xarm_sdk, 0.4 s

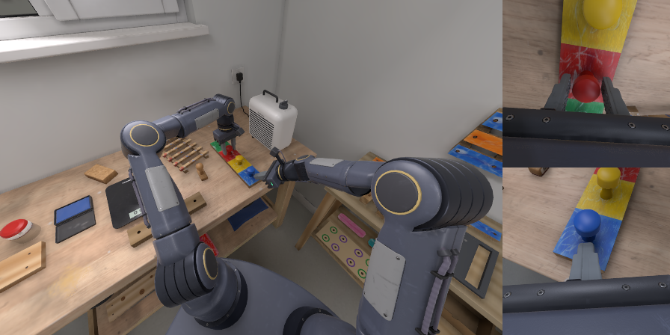R 460 182 33, 6 77 -64, 100 -8 1, 0. L 550 364 44, 0 0 -100, -91 42 0, 42. Base. Camera 45 33 576, 62 26 -74, 39 -92 0
right.set_servo_cartesian([459.7, 182.0, 33.3, 179.4, -50.5, 85.9])
right.set_gripper_position(0)
left.set_servo_cartesian([550.2, 363.9, 43.6, 180.0, 0.1, -115.0])
left.set_gripper_position(322)
base.move(0.0, 0.0, 0.0)

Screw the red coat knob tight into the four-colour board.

right.set_servo_cartesian([459.1, 181.5, 28.5, 179.7, -49.9, 85.7])
left.set_servo_cartesian([549.8, 364.0, 43.7, 179.9, 0.1, -61.6])
